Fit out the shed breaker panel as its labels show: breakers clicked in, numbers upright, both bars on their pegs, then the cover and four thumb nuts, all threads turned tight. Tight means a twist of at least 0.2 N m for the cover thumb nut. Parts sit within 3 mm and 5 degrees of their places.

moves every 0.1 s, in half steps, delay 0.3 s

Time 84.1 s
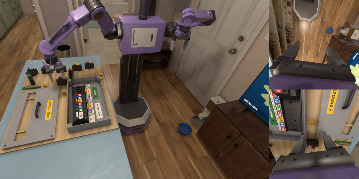C541 R388655437501600500419500442059e452550456 L589611489500600500595500531094e650567546

R363500581501468503500
R363500581501470503500
R364500579499470502500
R364500579499470502500
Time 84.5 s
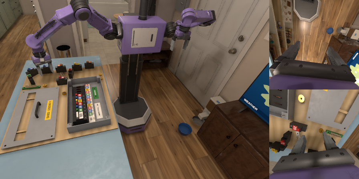C541 R364655451501600500431500428059e433554461 L589611489500600500595500531094e650568546

R364502579499470502500
R371508575499472502500e411600564
R400524557499478502500e432602548
R432534537499484502500
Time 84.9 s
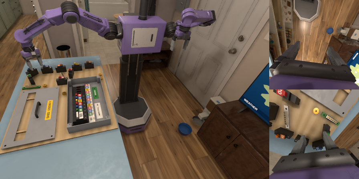C541 R340655465501600500445500416059e415563471 L589611489500600500595500531094e650568546

R465528516
hold
hold
hold
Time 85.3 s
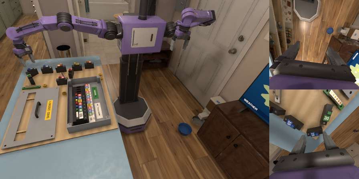C541 R321659476501600500458501409059e402580481 L589611489500600500595500531094e650567546

hold
hold
hold
R496528499
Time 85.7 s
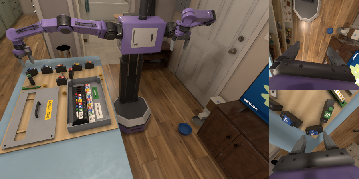C541 R320660477500600500459500409059e400583482 L589611489500600500595500531094e650567546

R494556500
R495572503
R495562503
R497538501
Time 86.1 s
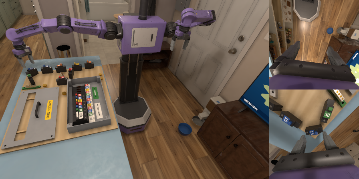C541 R319661477500600500459500409059e400583482 L589611489500600500595500531094e650567546

hold
hold
R502502501500500500460
R500502500500500500460
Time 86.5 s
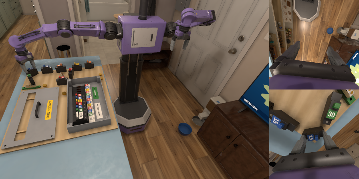C541 R318672477500600500459500409059e398591485 L589611489500600500595500531094e650567546

R500502500500500500460
R500504500500500500490
R500498500500500500490
R500476500500500500490
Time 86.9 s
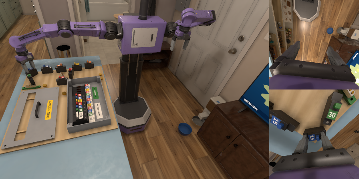C541 R319672477500600500459500409039e398591485 L589611489500600500595500531094e650567546

R500444500
R501400498
R508370496
R530368484500506500500
R560388469500514500500
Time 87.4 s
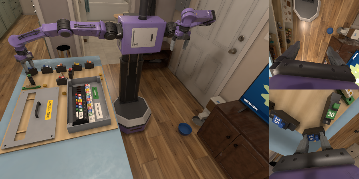C541 R318669477500600500459500409039e399588484 L589611489500600500595500531094e650567546

R596430449500522500500
R622466434501526498500
R637492426501530498500
R639500424501530498500
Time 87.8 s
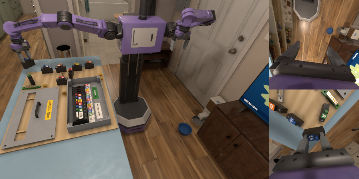C541 R323648475499600500457499410039e405574478 L589611489500600500595500531094e650567546

R639502424501530498500e614452438
R639502426501530498500e616462446
R639502426501532498500e618470453
R641502427501532498500e618474466
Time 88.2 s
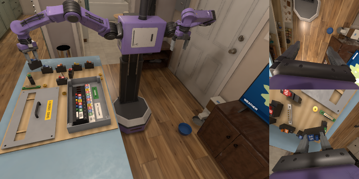C541 R344643463499600500442499419039e423558466 L589611489500600500595500531094e650567546

R641500425501532498500e618480472
R639500426501530498500e617484480
R639500426499530497500e615490488
R639502426499530497500
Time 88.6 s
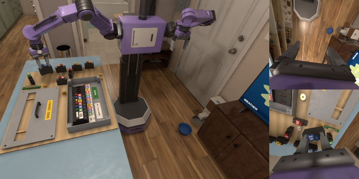C541 R368644450499600500428499431039e444552457 L589611489500600500595500531094e650567546

R639502424501532498500
R639502426501532498500
R637506426501532498500
R629512432501528498500e591514512
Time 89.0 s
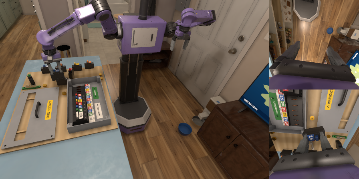C541 R392644437499600500416499445039e465550455 L589611489500600500595500531094e650567546

R601526446501522498500
R568538465501514498500
R533534483499508497500
hold
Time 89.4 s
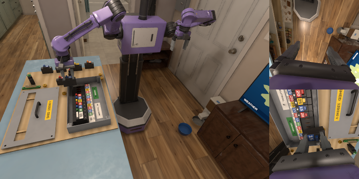C541 R415644424499600500408499462039e483550456 L589611489500600500595500531094e650567546

hold
R502500501500500500500
hold
hold
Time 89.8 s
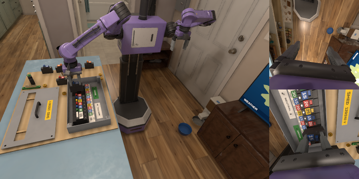C541 R424650420500600500405500468039e487553456 L589611489500600500595500531094e650567546

hold
hold
hold
hold
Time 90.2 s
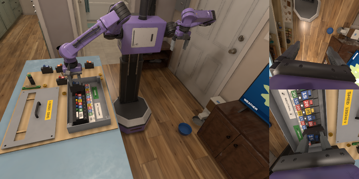C541 R424650420500600500405500468039e488553456 L589611489500600500595500531094e650567546

R499512504
R498526506
R498548506498502499500
R499558502e493526477
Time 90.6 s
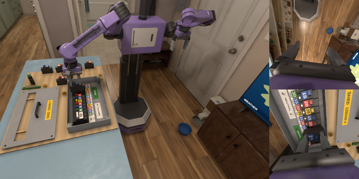C541 R424650420500600500405500468039e488553456 L589611489500600500595500531094e650567546

R500566500
R501566498
R501556498
R501546498
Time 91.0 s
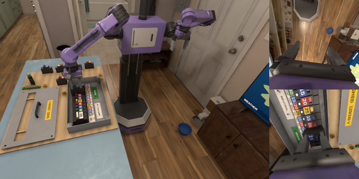C541 R424658421501600500405500469039e486556453 L589611489500600500595500531094e650567546

R500536500
R499532502
R497530501
R498528499
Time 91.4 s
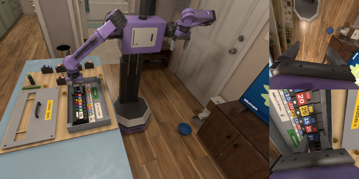C541 R424668420501600500405500469040e484561449 L589611489500600500595500531094e650567546

R498528499
hold
hold
hold
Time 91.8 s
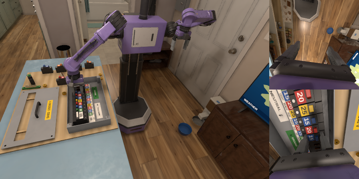C541 R424670420500600499405500468040e482562448 L590611490500600500595500531094e650567546

hold
R498516499
R498504499502500501519e510504501
R498500499
hold
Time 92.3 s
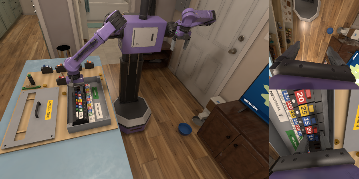C541 R424670420500600499405500468039e482562448 L590611490500600500595500531094e650567546

R498496499
R498490499
R498462499
R492436504500496500500
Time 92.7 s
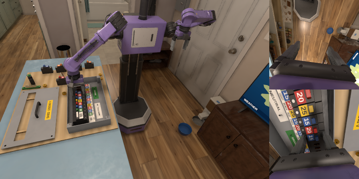C541 R424670420500600500405500469059e484563448 L589611489500600500595500531094e650567546

R459420516498474499500e487462521
R418428535500450500500
R376454547500428500500
R353480554502418501500
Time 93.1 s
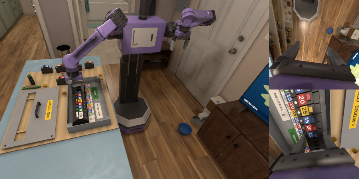C541 R424663420500600500406500467058e484560450 L589611489500600500595500531094e650567546

R343496557500412500500e375500492
R345500560499408502500
R347500561499408502500
R347500561501408503500
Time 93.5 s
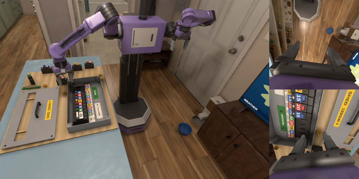C541 R403655428500600500427500431059e472555451 L589611489500600500595500531094e650567546

R345500560501410503500
R343500557499410502500e372534535
R343502557499408502500
R343502557499408502500
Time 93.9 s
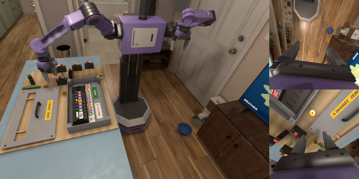C541 R376655439501600500475500403059e449556452 L589611489500600500595500531094e650568546

R345504558499410502500
R352508556499414502500
R383522545499432502500
R419534529499452504500
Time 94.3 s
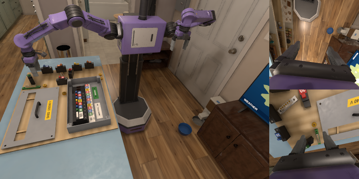C541 R348655449501600500530500404059e426563460 L589611489500600500595500531094e650568546

R458530512499476504500
hold
R496500499499498502500
hold
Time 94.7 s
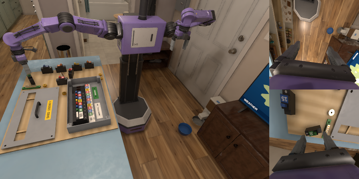C541 R329659457501600500564500423058e408576472 L589611489500600500595500531094e650568546

hold
hold
hold
R501500498
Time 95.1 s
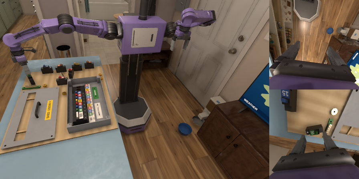C541 R328660457500600500566500425058e406579473 L589611489500600500595500531094e650567546

hold
hold
hold
R499530496
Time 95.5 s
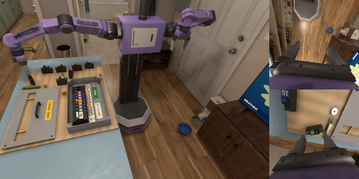C541 R328660457500600500566500425058e406579473 L589611489500600500595500531094e650567546

R498556493
R498572493
R497560497500498500500
R498538499
hold
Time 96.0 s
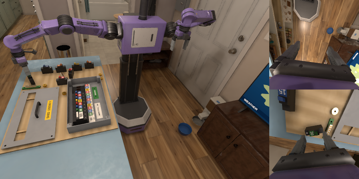C541 R328664456500600500566500424058e405581473 L589611489500600500595500531094e650568546

hold
R502502501500500500460
R500502500500500500460
R500502500500500500460
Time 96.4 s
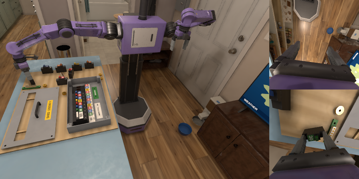C541 R327672456500600500566500425058e403586474 L589611489500600500595500531094e650567546

R500502500500500500490
R500498500500500500490
R500472500500500500490
R501438498
R501392498
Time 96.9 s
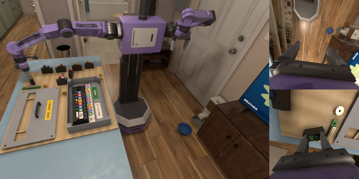C541 R328672456500600500566500425039e403586474 L589611489500600500595500531094e650567546

R509366499500504500500
R539370489500524500500e554412469
R579396477500546500500
R619438462503570499500
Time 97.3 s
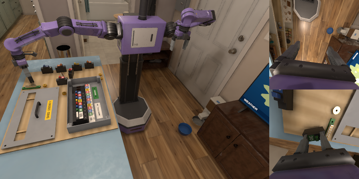C541 R327664455500600500566500425039e405581473 L589611489500600500595500531094e650567546

R643472453503584499500
R656492451501590498500e632440435
R658500451501592498500e636454442
R657502453499594497500e638466454
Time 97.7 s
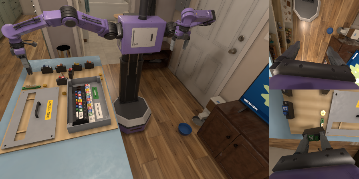C541 R338645452499600499548500412039e418564466 L589611489500600500595500531094e650567546

R657502453501594498500e637474464
R658502451501594498500e640482475
R660502452501592498500e639486485
R660502452499594497500e637494497
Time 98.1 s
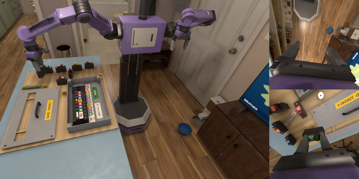C541 R365643444499600500495500400039e441555456 L589611489500600500595500531094e650567546

R657502453499594497500e636498507
R656506453501592498500e631504516
R649512455501588498500e619510521
R618528466501568498500e588516515
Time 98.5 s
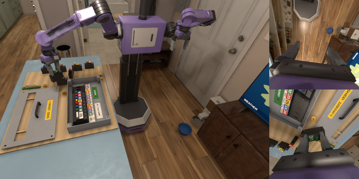C541 R392643435499600500442499418039e466552453 L589611489500600500595500531094e650567546

R581540477501548498500e553520506
R539536489e520516498
R514520494501510498500
hold
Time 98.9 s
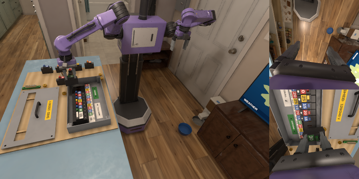C541 R417645427499600500409499458039e488553456 L589611489500600500595500531094e650567546

hold
hold
hold
hold
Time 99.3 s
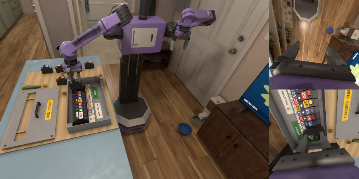C541 R422650426500600500405500468039e490555456 L589611489500600500595500531094e650567546

hold
R499500502
hold
hold
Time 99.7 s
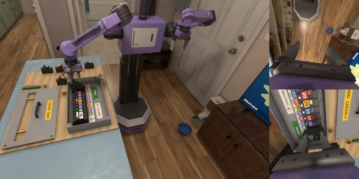C541 R422650426500600500405500468039e490555456 L589611489500600500595500531094e650567546

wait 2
R501512503
R501528503498500499500
R501548503
R500560500e488526477
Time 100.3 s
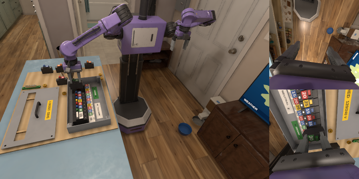C541 R422650426500600500405500468039e490555456 L589611489500600500595500531094e650567546

R500566500e488532473
R502568501e488534473
R500556500e486528479
R501546498
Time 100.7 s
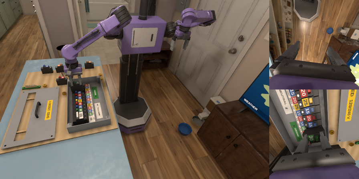C541 R422657426500600500405500468039e489558453 L589611489500600500595500531094e650567546

R501534498
R502530501
R499528502
R500528500
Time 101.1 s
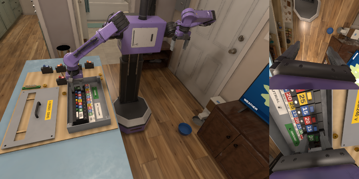C541 R422667426500600500405500468039e486563449 L589611489500600500595500531094e650568546

R500528500
hold
hold
R500516500
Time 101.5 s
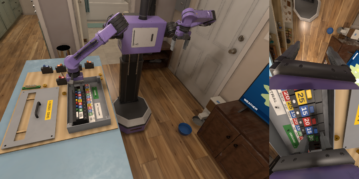C541 R423670426500600499405500468039e485564448 L590611490500600500595500531094e650567546

R500504500500500500519
R500502500
R502500501
R504498501
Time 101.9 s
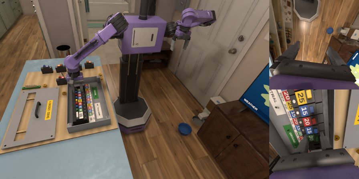C541 R423670426500600499405500468039e485564448 L590611490500600500595500531094e650568546

R503490503
R501468503e513488511
R496442505500496500500e517474520
R482426532500478500500e511462526
